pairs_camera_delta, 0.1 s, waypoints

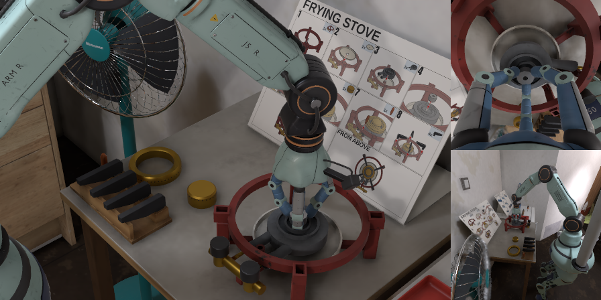R 123 107 1202, 1 80 61, -94 22 -28, 24, tips 0 -21 146, 17 9 146, -17 11 146. Base. Camera 909, -1 -79 -61

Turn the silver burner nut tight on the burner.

position x=-2 y=-1 z=+0 rotation rx=+0.0 ry=-0.3 rz=-0.2 grip=+1 thumb thumb_x=+0 thumb_y=-1 thumb_z=+0 index index_x=+1 index_y=+1 index_z=+0 middle middle_x=-2 middle_y=+1 middle_z=+0 | base forward=-1 left=+0 turn_left=+0.0
